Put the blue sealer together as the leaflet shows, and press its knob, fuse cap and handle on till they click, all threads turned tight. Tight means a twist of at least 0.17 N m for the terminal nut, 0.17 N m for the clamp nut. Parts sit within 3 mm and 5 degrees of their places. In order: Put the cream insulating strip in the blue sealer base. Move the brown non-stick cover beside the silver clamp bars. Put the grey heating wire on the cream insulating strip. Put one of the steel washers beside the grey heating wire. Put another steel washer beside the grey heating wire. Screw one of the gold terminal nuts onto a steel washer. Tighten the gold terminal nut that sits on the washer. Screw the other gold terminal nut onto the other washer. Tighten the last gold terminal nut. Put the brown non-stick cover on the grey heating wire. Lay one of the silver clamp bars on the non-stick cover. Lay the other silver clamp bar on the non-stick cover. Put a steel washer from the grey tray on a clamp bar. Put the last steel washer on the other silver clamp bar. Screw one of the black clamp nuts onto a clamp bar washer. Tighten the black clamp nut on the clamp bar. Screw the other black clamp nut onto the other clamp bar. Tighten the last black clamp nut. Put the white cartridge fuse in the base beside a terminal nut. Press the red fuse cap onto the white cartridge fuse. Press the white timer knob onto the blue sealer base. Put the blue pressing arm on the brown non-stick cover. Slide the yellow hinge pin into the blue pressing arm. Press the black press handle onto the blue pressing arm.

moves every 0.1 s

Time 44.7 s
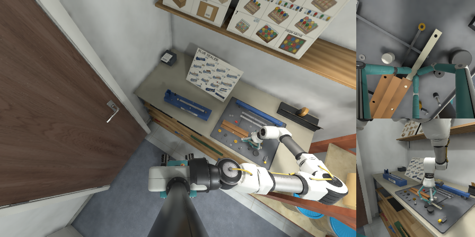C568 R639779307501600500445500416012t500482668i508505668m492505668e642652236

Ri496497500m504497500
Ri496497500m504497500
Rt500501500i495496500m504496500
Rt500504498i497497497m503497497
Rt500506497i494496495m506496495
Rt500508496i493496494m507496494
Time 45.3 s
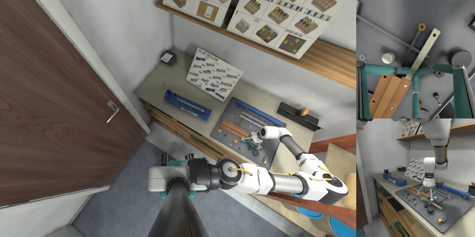C568 R640779307501600500445500416007t500483667i505503668m495503668e642652236

R498499498i492495495m508495495
R496498495e500503496
R494498492
R493498490
R492498489
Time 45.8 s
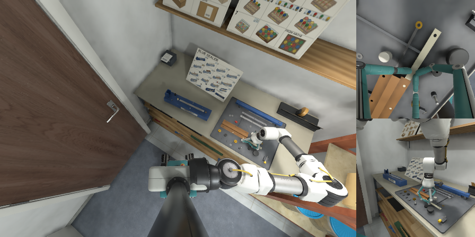C568 R638779305500600500445500416007t500483667i505503668m494503668e641653234

R492499489
R493497490
R494493492
R496486495
R497478497
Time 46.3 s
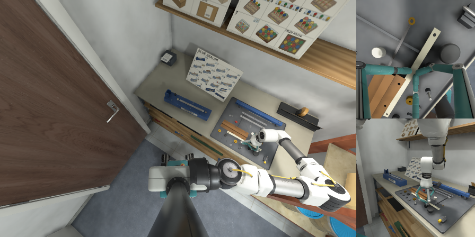C568 R636778302501600499445500416007t500483667i505503667m495503668e641651230

R498478498
R499484499
hold
R499497500
hold
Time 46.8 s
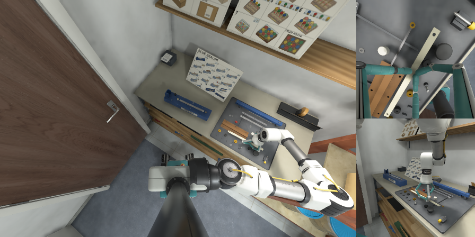C568 R636772302501600499445500416006t500484667i505503667m495503667e640650227

hold
R490493510
R480487523500499500500
R467480538
R458476547
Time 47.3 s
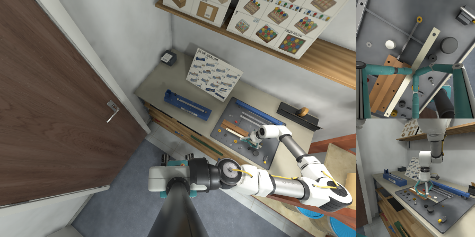C568 R630768308500600500446500416006t500484667i505503667m495503668e641651232

R451475552500499500500
R448477554
R445479553500499500500
R444480551500499500500
R442480549
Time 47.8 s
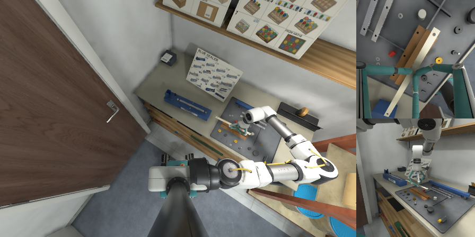C568 R611760329500600500447500415006t500484667i505503667m495503668e642655255

R440481548501499501500e491506563
R438484546501499501500
R436488544
R434492542501498500500
R433496540
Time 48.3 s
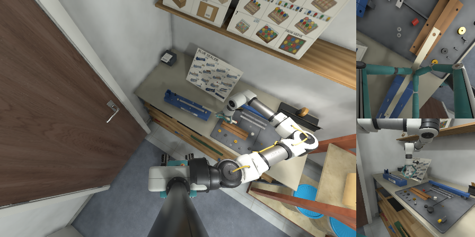C568 R583753351500600500448500414006t500484667i505503667m495503668e636658284

R431498537
R430499535501499501500
R429500533e459506558
R429502531501499501500e456504555
R432506528
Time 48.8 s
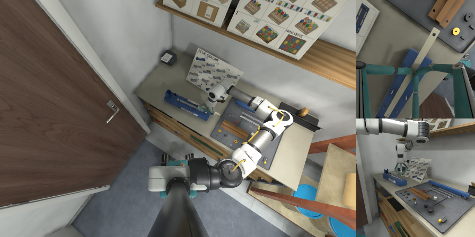C568 R553754367499600500450500414006t500484667i505503667m495503668e620661311

R438510523501499500500
R452513516
R467514510
R483512505
R493508502
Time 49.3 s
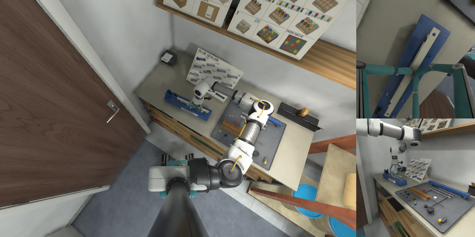C568 R535759374500600501451500413006t500484667i505503667m495503668e606664324

R498504500
hold
hold
hold
hold
hold
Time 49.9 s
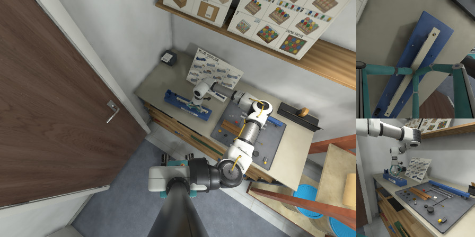C568 R535760374499600501451501413006t500484667i505503667m495503668e605665324

hold
hold
R499501499501500500500
R499503499502501500500
R499504498
R499504499
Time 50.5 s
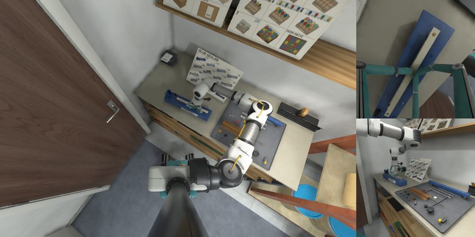C568 R535762374499600502450502413006t500484666i505503667m495503668e606666324

R499505499
R499507499
R499506499
R499505499
hold
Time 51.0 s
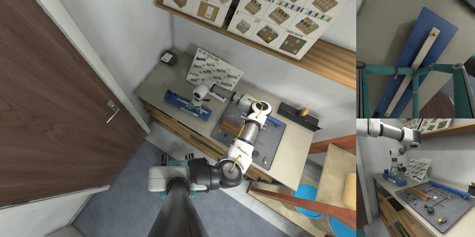C568 R534764374499600503450502414006t500484666i505503667m495503668e605667324

hold
hold
Rt500505498i494497496m506497496
Rt500501499i501501498m499501498
Rt500497501i509506500m490505500
